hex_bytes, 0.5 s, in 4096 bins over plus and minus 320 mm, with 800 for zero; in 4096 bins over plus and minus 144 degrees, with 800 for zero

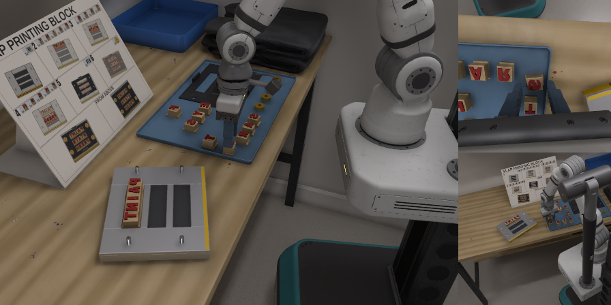R 31 607 895, 0 100 0, -21 0 -98, 38. Camera 655, 3 59 81, 100 -5 0

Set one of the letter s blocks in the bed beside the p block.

8007FE855800800800B58
